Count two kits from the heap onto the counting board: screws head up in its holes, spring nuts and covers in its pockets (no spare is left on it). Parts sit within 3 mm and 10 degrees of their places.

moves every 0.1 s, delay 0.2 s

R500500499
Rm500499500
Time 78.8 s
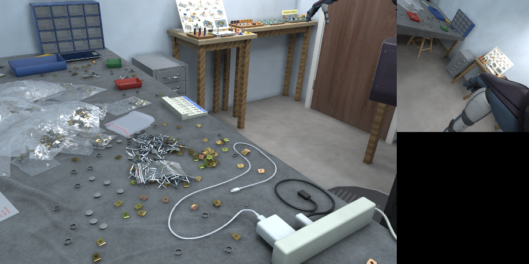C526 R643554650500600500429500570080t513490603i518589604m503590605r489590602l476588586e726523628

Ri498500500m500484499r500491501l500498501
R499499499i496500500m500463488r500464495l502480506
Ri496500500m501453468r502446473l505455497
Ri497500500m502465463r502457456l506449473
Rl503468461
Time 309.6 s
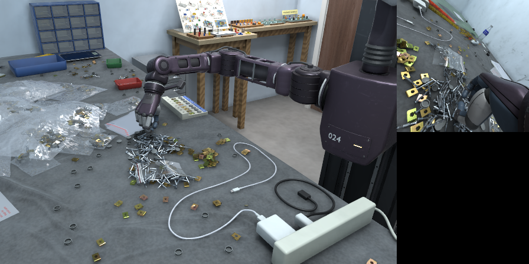C526 R464612479500600500466500406002t514528590i515551591m505536562r492534555l482533550e528572532

R490499496500516500500
R484499493500521500500
R480499491500521501500
R478500491500521501500
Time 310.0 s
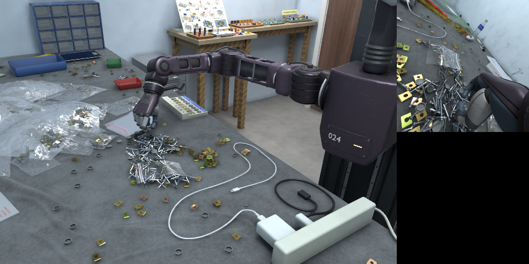C526 R461612478501600500451500413002t514528590i515551591m505536562r492534555l482533550e527572532

R478500492500522501500
R481500493500522500500
R484499494500522500500
R488499495500521500500
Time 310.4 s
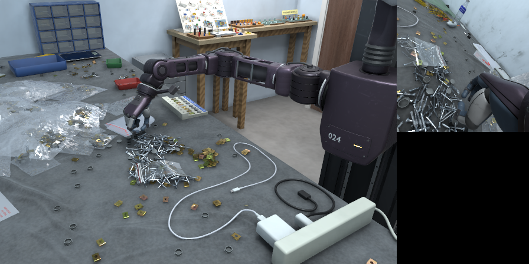C526 R453612475500600500429500430002t514528590i515551591m505536562r492534555l482533550e524572528

R491499496501520501500
R495499497501513501500
R499499499500506501500
hold
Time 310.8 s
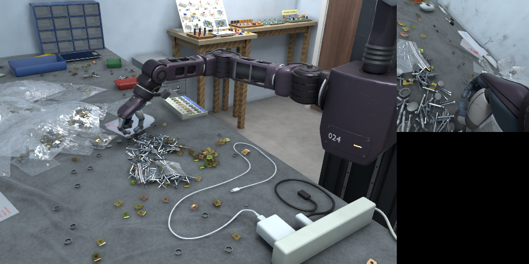C526 R448612474500600500414500449002t514528590i515551591m505536562r492534555l482533550e522572526

R501500500
hold
hold
R497499502500492499500
R493499506500484499500
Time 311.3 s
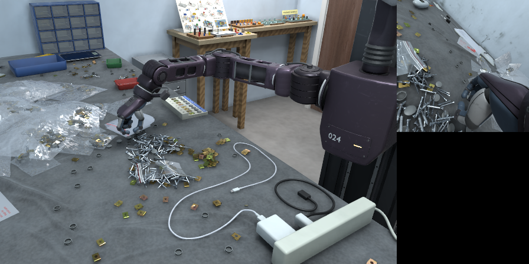C526 R448612474500600500414500450002t514528590i515551591m505536562r492534555l482533550e522572526

R489499510500479500500
R487500513500479500500
R486499514500479500500
R485499513500478500500
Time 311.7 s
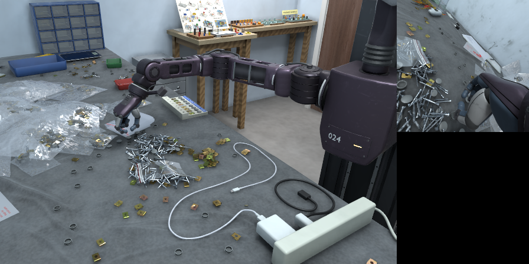C526 R445612477501600500427500432002t514528590i515551591m505536562r492534555l482533550e520573524

R487500511500478501500
R489500509500478501500
R492500508501479501500
R494499506501480500500
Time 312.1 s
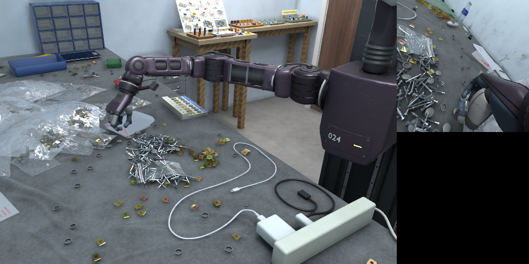C526 R439612483500600500452500412002t514528590i515551591m505536562r492534555l482533550e514573516

R497499503501486500500
hold
hold
hold
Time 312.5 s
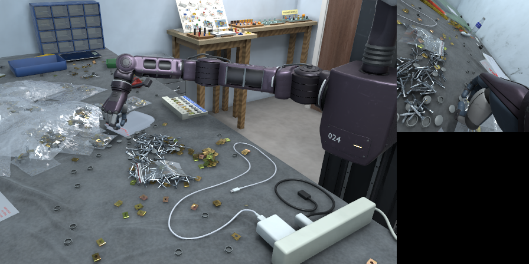C526 R438612484500600500466500406002t514528590i515551591m505536562r492534555l482533550e509573507

hold
R504497494499501499500t500499500i500501500
R506494488499501498500
R510496480498502497500
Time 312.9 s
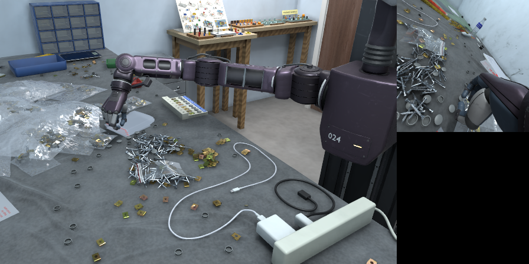C526 R438612483501600500466500406003t514528590i515551591m505536562r492534555l482533550e509573507

R512502475499502497500
R511510479499502497500
R507515486499501497500
R504516493498501497500
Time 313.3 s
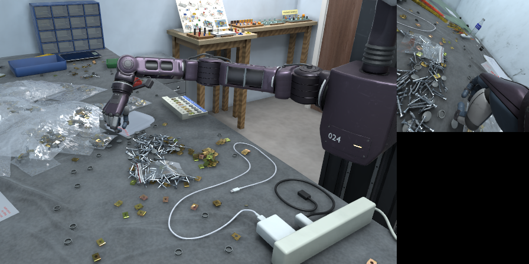C526 R441612475505600499464500407004t514527590i515551591m505536562r492534555l482533550e510574510

R502514496
R501508499
hold
hold
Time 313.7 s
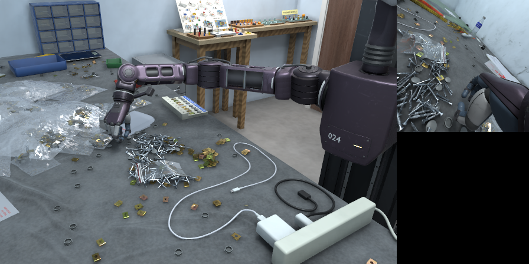C526 R442618473507600497463500407004t514527590i515551591m505536562r492534555l482533550e510576510

hold
R505502498500501499500
R509506496
R509511496
R506515497
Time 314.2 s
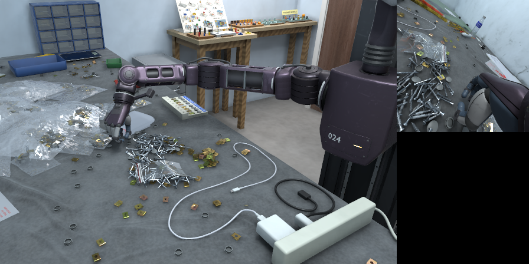C526 R444620473508600497462500407004t514527590i515551591m505536562r492534555l482533550e511576511

R503515499
R501512499
R501508499
R501505499
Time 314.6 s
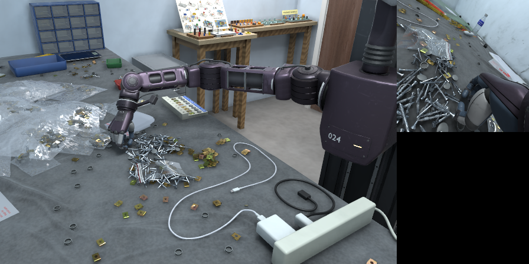C526 R445625472508600497462500407004t514527590i515551591m505536562r492534555l482533550e512578512

R501503500
hold
hold
Rt500505501i500496501
hold
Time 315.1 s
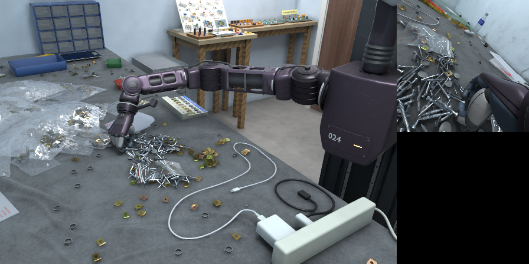C526 R445626472508600496462500407003t515528590i515551591m505536562r492534555l482533550e512578512

Ri500496500
Rt500503500i501495500
Rt500499500i500499500
Rt500501498i500497498m500500499r500500499l500500499
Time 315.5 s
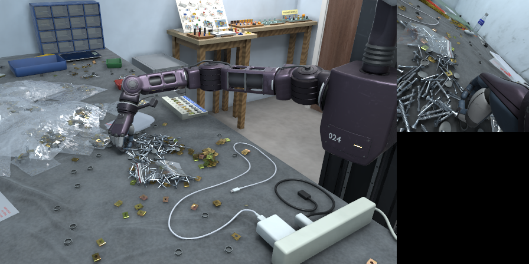C526 R445626472508600496462500407000t515532591i515547592m505536562r492534555l482533550e512578512

Rt500503498i500497498m500500498r500500498l500500498
Ri501496498m500500497r500500497
Rm500500497l501500498
Rt501503499m500500497r500500498l501500498
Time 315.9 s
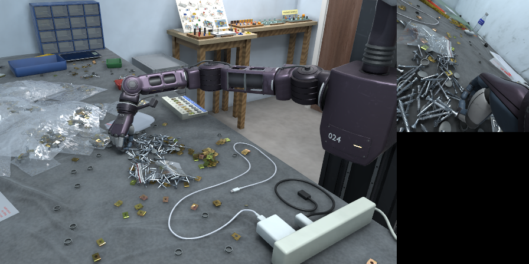C526 R445626472508600497462500407000t514532590i516547591m505536560r492534553l482533548e512578512

Rt501504498r500501498
Rt501505498i500495498m500500497l500500498
Ri501495498r500500498
R500498500t501504499m500500497r500500498l500500498
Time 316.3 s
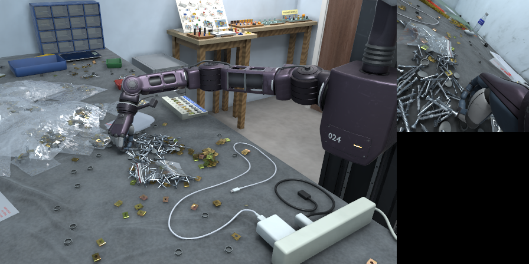C526 R445626472508600497462500407000t514532589i516547591m506536557r492534551l482533546e512578512

R499494500t501503499i501496498m500501498l500501498
R497489501r500501498
R496484501t501503499i500496498m500501499
R494479502500501500500l500501499
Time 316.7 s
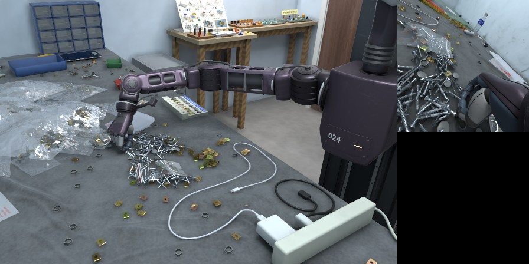C526 R444624473508600497462500407000t515534589i516545591m506537554r492534549l482534544e511578511

R493477502r500501499
R494482502
R498490501
hold
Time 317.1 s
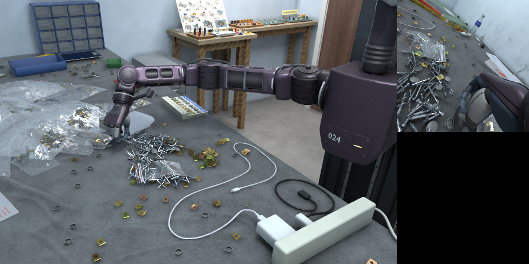C526 R441616474508600497461500408000t515533590i516545591m506538554r492535548l482535543e509576508

hold
hold
R501495500l500500501
R501490500t500502499
R501482501
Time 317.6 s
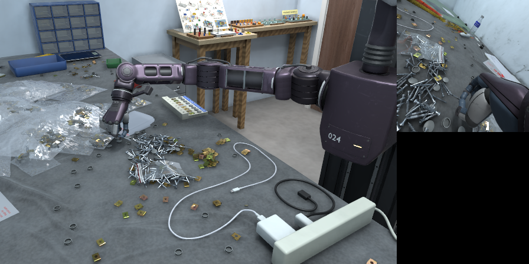C526 R441616474508600497461500408000t515533590i516545591m506538554r492536547l482535543e509576508

R501476502
R503465508502499504500
R506459517503499508500e509484517
R510464532505499512500e518487532
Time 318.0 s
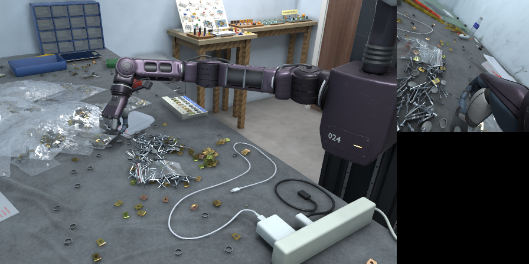C526 R441609475508600497461500408000t515533590i516545591m506538554r492536547l481535544e509573508

R513476545505499514500
R515489554506499515500
R515495557506498516500
R515499557506498516500
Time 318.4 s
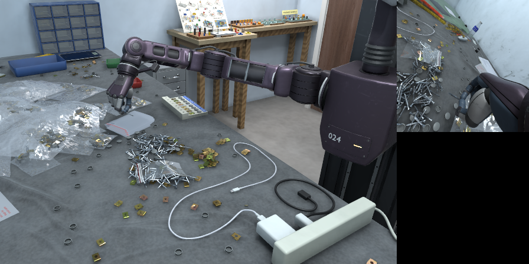C526 R445597490490599504463500407000t515533590i516545591m506538554r492536547l481535544e518570522

R515500556506498516500
R515500556506499516500
R515500556506499516500
R515500557506499516500
